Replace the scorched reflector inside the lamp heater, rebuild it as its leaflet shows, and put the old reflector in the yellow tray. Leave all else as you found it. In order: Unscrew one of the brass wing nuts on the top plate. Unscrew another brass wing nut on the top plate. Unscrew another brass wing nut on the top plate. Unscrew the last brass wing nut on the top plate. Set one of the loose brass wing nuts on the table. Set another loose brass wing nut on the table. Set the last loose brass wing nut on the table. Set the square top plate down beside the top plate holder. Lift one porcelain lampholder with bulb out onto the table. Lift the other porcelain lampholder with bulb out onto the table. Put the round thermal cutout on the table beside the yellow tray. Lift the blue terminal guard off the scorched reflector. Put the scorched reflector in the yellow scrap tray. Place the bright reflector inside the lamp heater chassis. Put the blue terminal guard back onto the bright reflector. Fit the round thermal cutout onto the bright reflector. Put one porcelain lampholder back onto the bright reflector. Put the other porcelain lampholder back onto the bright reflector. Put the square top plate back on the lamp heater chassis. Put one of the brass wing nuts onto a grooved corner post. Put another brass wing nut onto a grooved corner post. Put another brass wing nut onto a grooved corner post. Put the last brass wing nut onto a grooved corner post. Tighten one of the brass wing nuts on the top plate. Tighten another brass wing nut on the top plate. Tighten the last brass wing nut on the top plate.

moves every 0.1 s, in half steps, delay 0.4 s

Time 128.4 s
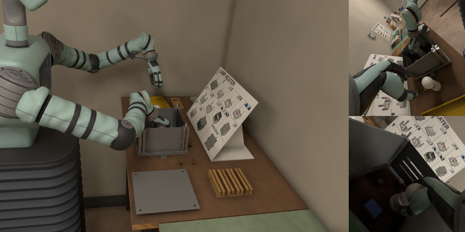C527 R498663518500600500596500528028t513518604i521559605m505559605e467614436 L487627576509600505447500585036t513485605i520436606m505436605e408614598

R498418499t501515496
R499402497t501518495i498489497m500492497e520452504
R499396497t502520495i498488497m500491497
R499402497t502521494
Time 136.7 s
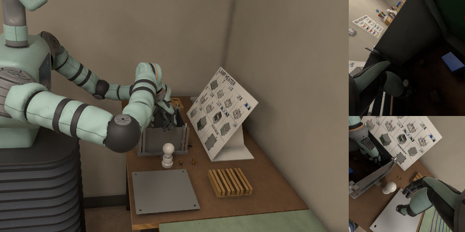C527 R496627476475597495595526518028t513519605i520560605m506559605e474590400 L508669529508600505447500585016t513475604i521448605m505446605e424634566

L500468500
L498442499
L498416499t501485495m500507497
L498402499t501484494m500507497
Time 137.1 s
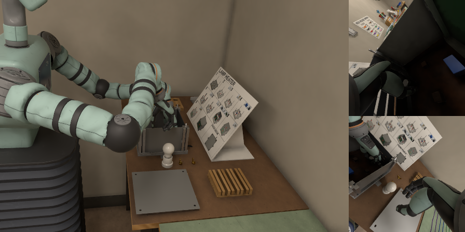C527 R496627476475597495595526518028t513519605i520560605m506559605e474590400 L508666529509599505447500585015t513474604i520448605m505446605e425633566

L496398498t502482494i498509497m500508497
L497406501t502480493i498511496m500510496e528458510
L498420499t502479493e526462505
L498448499t501482494i499510497m500509497e519474502
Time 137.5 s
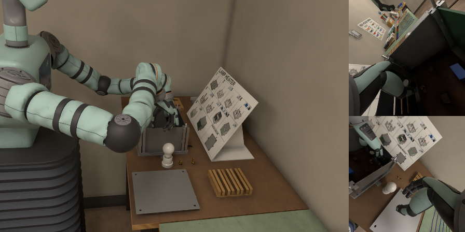C527 R496627476475597495595526518028t513519605i520560605m506559605e474590400 L508654530509599505447500584015t513475604i520448606m505446605e427629569

L498478499
hold
Lt501486495i498508497m500508497
hold
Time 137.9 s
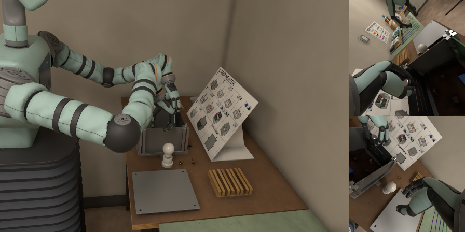C527 R496627476475597495595526518028t513519605i520560605m506559605e474590400 L508634529509599505446500584015t513475604i520448605m505446605e432620573

hold
R489502535 L466496527
R480508570 L435496554
R476510590 L421496570500502500500t501484495
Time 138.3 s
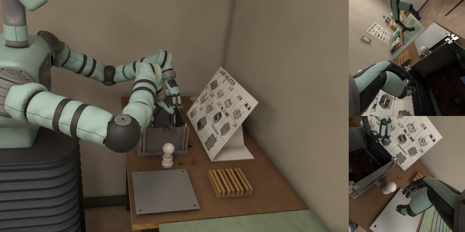C527 R496627476475597495595526518028t513519605i520560605m506559605e474590400 L508632529509600505447500585015t513475604i521449606m505446605e433619573

R473510595 L415498574t502482494i498509497m500509496
R474512594 L415498574t502480493i498510497m500510496e421508559
R476512590 L416498572t502479492i498510496e418506552
R477512588 L416498568m500510496e415498550
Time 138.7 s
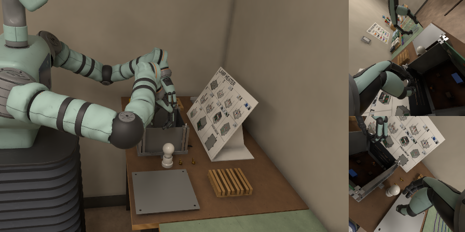C527 R495628483475597495595526518028t513519605i520560605m506559605e475590407 L502632535509599506446500584015t513475604i520449605m505446605e427620579

R477510588 L416502566e413496543
R476510584 L429526558e417512525
R479508572 L445554546e428530501
R488504543 L470580524e449548477
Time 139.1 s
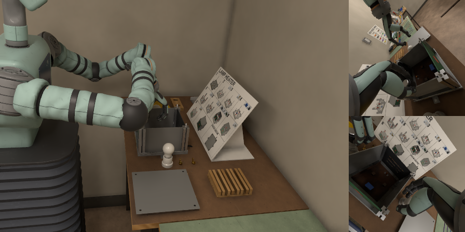C527 R489631504474597494595526518028t513519605i520560605m506559605e476590427 L484632551510599505447501585015t513475604i519449605m505446605e410622592

R496500514 L489598504e468558460
R501498498 L498604495e477560453
L500600496e480552452
L499580497e485538460
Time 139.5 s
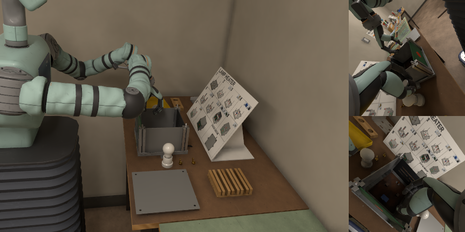C527 R485634523474597494595526518028t513519605i520560605m506559605e472591446 L468638564509599505447501585015t513475604i519449605m505446605e391625598

L496554498e491524472
L496534498e495516481
L497522497
L499508497
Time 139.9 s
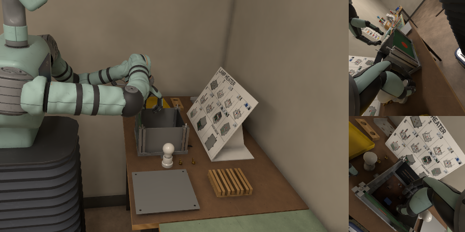C527 R484634525475597495595526518028t513519605i520560605m506559605e472591447 L467661565508600505447500585014t513474604i519449605m505446605e384638588

hold
hold
hold
hold
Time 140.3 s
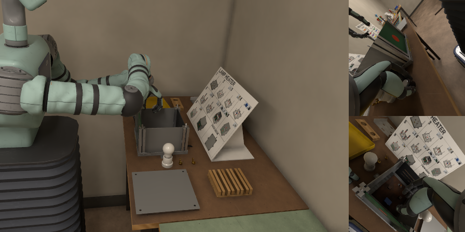C527 R484634525475597495595526518028t513519605i520560605m506559605e472591447 L467671565508600505447500585014t513474604i519449605m505446605e383642583

hold
R497496497 L500496496
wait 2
Lt501480493m500511495
R497498497
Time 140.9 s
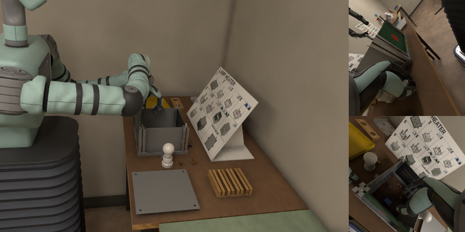C527 R484634525475597495595526518028t513519605i520560605m506559605e472591447 L467671565508599505447500585014t513474604i519449605m505446605e383642583

R497500497 Lt500485495i499508497m500508496
R499514497 Lt500495499i500502499m500503499
R499528497 L498494499t501500500i500499500m500499500
R497536497 Lt500501500i500498500m500499500
R497540497 L499494497t500501499i500498500m500498500
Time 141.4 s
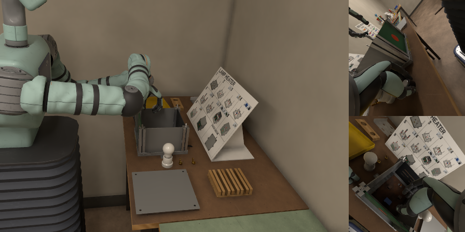C527 R484634525475597495595526518028t513519605i520560605m506559605e472591447 L467671565508599505447500585015t513475604i519449605m505446605e383642583

R499542497 L499494497t500502500i500498500m500498500
R499544497 L499490497t500505500i500493500m500494500
R499546497 L499474497t500509500i500490500m500491500
R499546497 L499454497i500491500m500493500
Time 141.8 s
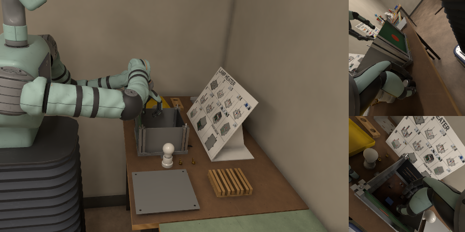C527 R484640525475597495595526518028t513519605i520560605m506559605e471595447 L467671565508599505447500585018t513477604i520447605m505445605e383642583

R499542497 L498432499
R497540497 L498414499e519464537
R497536497 L499402497i500499500e524456539
R499530497 L499396497e529446543
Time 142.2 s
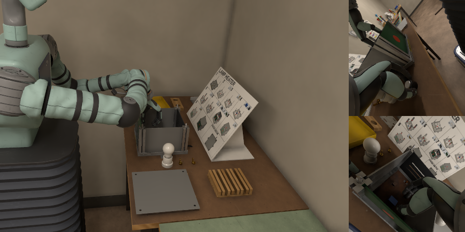C527 R484651525475597495595526518028t513519605i520560605m506559605e469601447 L467668565509599505447500585028t513481604i520441605m505439605e383641584

R499522497 L502396501501502503500e535434546
R496516498 L509404504507506505500e545426542
R498512499 L520428509513514510500e557426529
R499512497 L528454515518520514500e565432516
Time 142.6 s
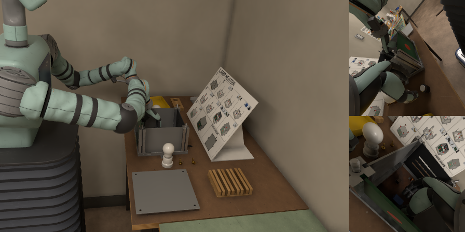C527 R484661525475597495595526518028t513519605i520560605m506559605e467606447 L467651565509599506447500585038t513486604i520436605m505435605e387633592

R499514497 L531472518521520516500e566444505
R499512497 L531482518524522515500
R499506497 L532488516522522514500
R497500497 L531490518522522514500
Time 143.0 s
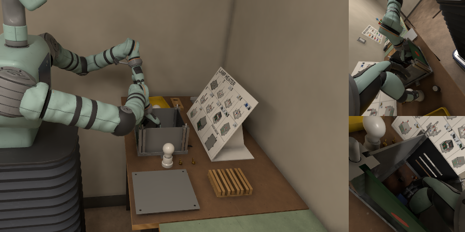C527 R484665525475597495595526518028t513519605i520560605m506559605e466608448 L470632566505599511452493588038t513486604i520436605m505435605e396617601

R497500497 L528492517523520512500
L523492512519516511500
L513492506511510505500
hold
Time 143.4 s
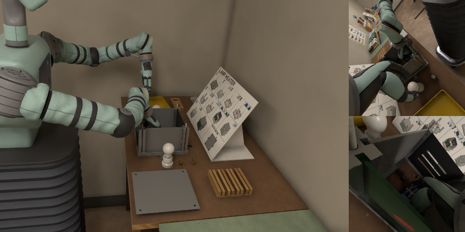C527 R484668525475597495595526518028t513519605i520560605m506559605e465610448 L477628572496596527469473591038t513486604i520436605m505435605e410606601

Ri500501501
Rt500504500i500499501m500498500
Rt500506500i500497501m500495500
Rt500506500i500495500
